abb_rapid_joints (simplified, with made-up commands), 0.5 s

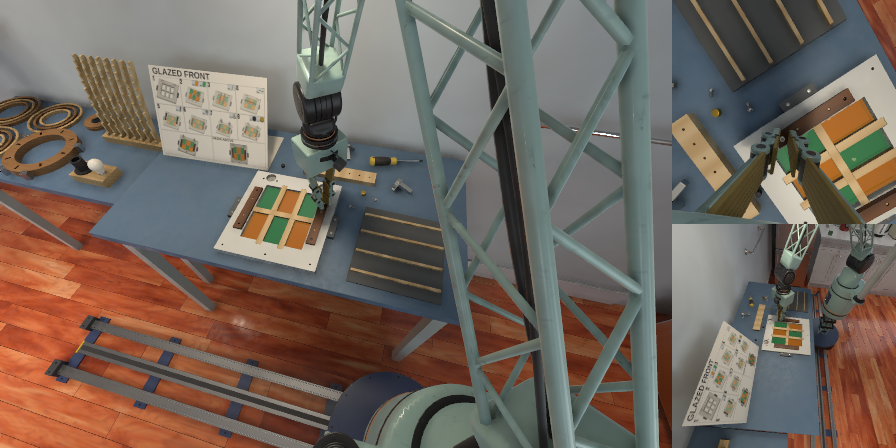R joints -36 39 117 -1 23 168, 577 397 911, 1 0 -100, -75 66 -1, 16. Torso joints 164. Base. Camera 50 227 1582, 55 14 -82, 24 -97 0
MoveAbsJ [-36.1,39.5,117.4,-0.6,22.7,167.8], v10, fine, tool0;
g_MoveTo 15.9;
Set_torso [163.6];
Set_base [0.0,0.0,0.0];

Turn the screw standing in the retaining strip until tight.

MoveAbsJ [-35.5,39.8,116.7,0.2,23.4,166.5], v20, fine, tool0;
g_MoveTo 15.3;
Set_base [0.0,0.0,0.1];
